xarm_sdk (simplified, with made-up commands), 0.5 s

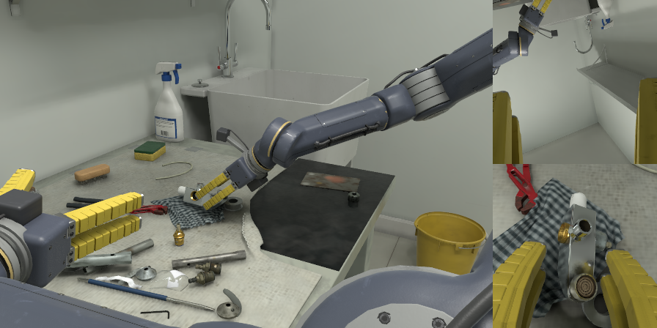R 782 -176 40, 74 -7 -67, -9 -100 0, 58. L 703 296 253, 25 -96 -7, 96 24 13, 110. Camera 311 674 493, 39 -85 -36, -91 -42 1
right.set_servo_cartesian([782.4, -175.8, 40.4, 179.9, -48.1, -5.4])
right.set_gripper_position(446)
left.set_servo_cartesian([702.7, 296.4, 252.5, 117.5, 81.3, 42.1])
left.set_gripper_position(849)

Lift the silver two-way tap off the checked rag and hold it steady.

right.set_servo_cartesian([794.3, -176.9, 29.2, 180.0, -48.1, -5.4])
right.set_gripper_position(139)
left.set_servo_cartesian([702.7, 296.3, 252.8, 117.4, 81.3, 41.8])
left.set_gripper_position(850)
